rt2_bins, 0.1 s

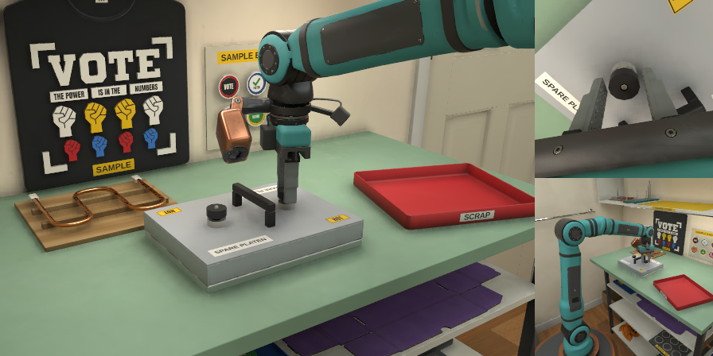R 680 41 77, 0 0 -100, -92 39 0, 41. Camera -69 590 432, 78 -53 -34, -56 -83 2

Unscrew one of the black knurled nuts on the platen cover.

0 128 128 128 128 128 87 161
